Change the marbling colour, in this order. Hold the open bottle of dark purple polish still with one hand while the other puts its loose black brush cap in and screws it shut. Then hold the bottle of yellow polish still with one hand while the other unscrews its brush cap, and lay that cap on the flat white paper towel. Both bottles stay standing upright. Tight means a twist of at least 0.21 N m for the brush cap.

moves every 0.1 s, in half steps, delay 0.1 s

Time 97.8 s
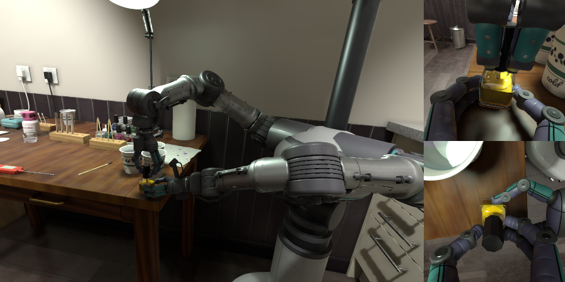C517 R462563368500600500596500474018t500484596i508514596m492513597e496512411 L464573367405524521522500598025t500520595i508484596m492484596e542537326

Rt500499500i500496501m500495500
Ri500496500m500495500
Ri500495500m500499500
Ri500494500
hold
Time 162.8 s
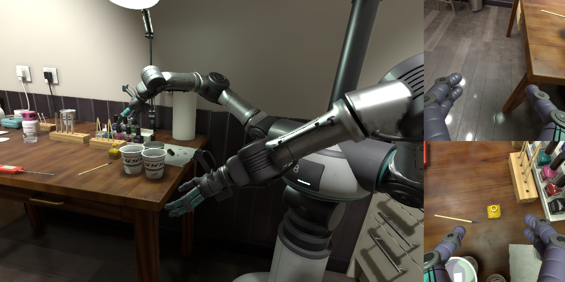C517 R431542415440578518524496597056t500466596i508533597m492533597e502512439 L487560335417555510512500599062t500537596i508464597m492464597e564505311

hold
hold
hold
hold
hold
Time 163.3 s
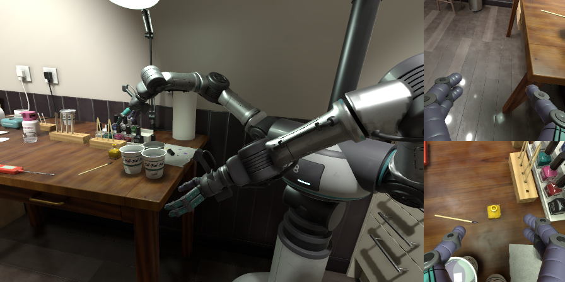C517 R431542415440578518524496597056t500466596i508533597m492533597e502512439 L487560335417555510512500599062t500537596i508464597m492464597e564505311

done
